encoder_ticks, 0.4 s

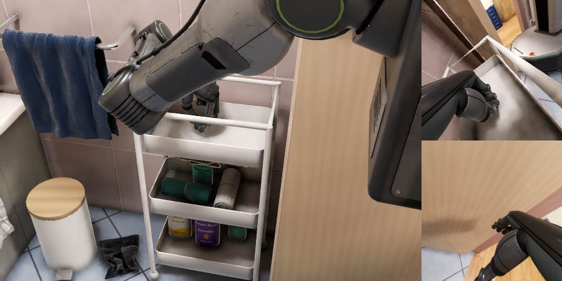R joints -7 41 134 30 -83 26, 447 -407 678, 0 0 -100, 100 0 0, 114, tips 18 -13 147, 25 124 148, 5 125 149, -15 125 145, -33 123 122. L joints 15 45 65 80 -93 -99, 509 543 556, 0 0 -100, -7 100 0, 0, tips 19 -51 147, 28 -62 149, 7 -59 149, -12 -50 70, -25 -48 63. Torso joints 578. Camera -431 242 1254, 76 22 -61, 28 -96 0
1972,2518,3569,2389,1109,2340,114,18,-13,147,25,124,148,5,125,149,-15,125,145,-33,123,122,2220,2562,2792,2963,995,921,0,19,-51,147,28,-62,149,7,-59,149,-12,-50,70,-25,-48,63,578

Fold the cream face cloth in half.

1972,2518,3569,2389,1109,2340,114,18,-13,147,25,124,148,5,125,149,-15,125,145,-33,123,122,2225,2569,2770,2973,992,903,2,18,-42,148,29,-69,150,7,-69,150,-12,-49,74,-25,-48,67,578
